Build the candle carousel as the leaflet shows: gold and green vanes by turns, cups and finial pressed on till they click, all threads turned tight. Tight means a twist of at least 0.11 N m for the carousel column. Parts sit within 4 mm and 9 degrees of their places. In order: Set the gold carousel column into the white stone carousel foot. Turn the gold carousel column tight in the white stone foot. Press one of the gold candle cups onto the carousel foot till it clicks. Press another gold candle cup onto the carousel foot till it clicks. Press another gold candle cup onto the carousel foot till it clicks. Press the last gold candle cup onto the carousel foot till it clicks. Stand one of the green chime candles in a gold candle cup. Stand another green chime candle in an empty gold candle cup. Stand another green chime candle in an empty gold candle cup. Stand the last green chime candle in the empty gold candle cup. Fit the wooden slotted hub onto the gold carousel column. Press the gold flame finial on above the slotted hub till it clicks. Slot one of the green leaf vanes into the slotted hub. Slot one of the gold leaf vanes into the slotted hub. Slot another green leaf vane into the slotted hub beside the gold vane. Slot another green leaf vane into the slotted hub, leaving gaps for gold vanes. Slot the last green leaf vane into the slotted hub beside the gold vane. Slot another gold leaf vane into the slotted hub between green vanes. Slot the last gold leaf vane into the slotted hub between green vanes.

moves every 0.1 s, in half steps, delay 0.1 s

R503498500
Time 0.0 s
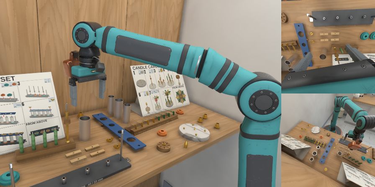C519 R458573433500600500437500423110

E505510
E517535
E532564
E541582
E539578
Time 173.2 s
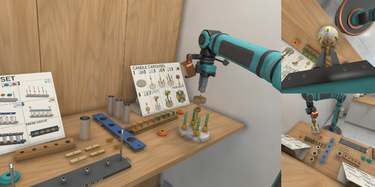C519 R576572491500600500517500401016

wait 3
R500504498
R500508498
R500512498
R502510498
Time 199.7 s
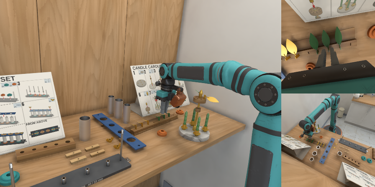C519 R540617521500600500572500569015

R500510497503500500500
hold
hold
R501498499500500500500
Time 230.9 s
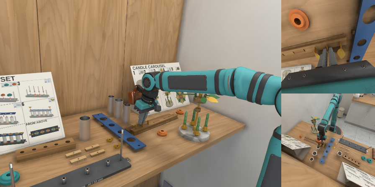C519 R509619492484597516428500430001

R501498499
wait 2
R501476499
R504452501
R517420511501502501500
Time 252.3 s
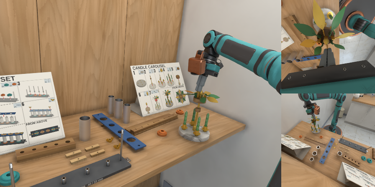C519 R571571487478596480568500427001

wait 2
R501500496
R501504496
R501510496
R500512497
R500512497
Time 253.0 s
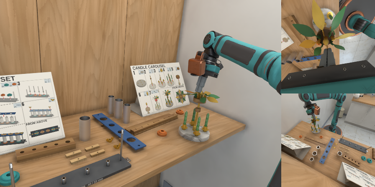C519 R571572486478596480568500427001

R500510497
R501510499500498500500
R501512499
R501510499
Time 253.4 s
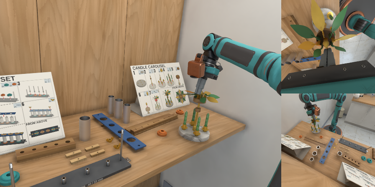C519 R571574486479596480568500427001

hold
R501502496
hold
hold
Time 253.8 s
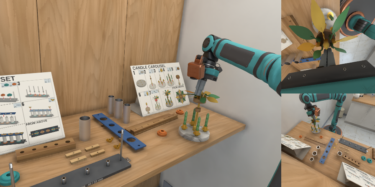C519 R571576486479596480569500427001

R501498499
hold
hold
hold
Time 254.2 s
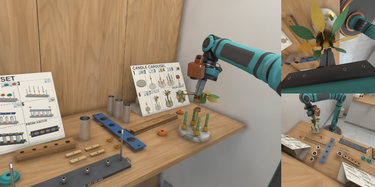C519 R571576486479596480569500427001

hold
hold
R500498497500500500510
R500498497500500500506
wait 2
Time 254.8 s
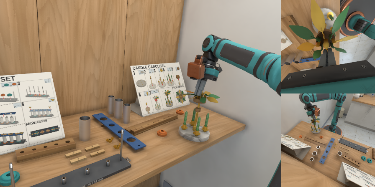C519 R571576486479596480569500427004

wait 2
R501476499
R504454498501504499500
R514438505508526491500
R529438510515550481504
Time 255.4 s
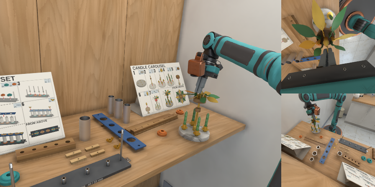C519 R571571486479596481568500426004

R541454514519572469500
R548474515517582463500
R550500517514586460500
R550518516509584461500
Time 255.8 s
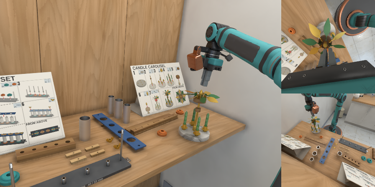C519 R578564489492600496531499405005

R537536510506560470500
R522546503502534482500
R508536498
hold
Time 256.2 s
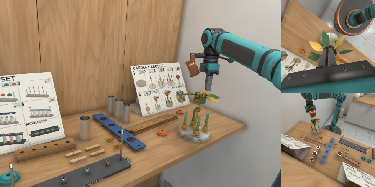C519 R584571491508600499498499400005

hold
R502498498
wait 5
R500506498
R500512498
